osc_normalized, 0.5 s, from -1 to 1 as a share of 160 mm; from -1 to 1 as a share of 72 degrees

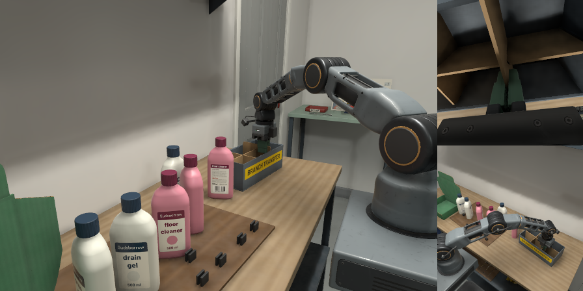R 529 -393 98, -1 0 -100, -15 -99 0, 2. Base. Camera 132 711 456, 46 -84 -28, -88 -48 0

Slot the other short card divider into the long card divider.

[0.000, 0.000, -0.116, 0.000, 0.000, 0.000, 1.00, 0.000, 0.000, 0.000]
